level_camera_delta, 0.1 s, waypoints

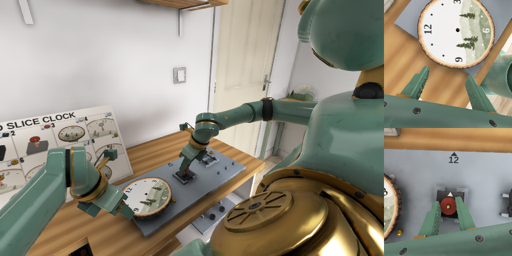R -15 418 574, -34 92 20, 53 1 85, 27. L -186 398 349, 18 91 37, 89 0 -45, 66. Base. Camera 483, 1 41 91, 100 -3 0

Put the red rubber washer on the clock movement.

R500518500500500500498 L500500500500500499500 B500500500
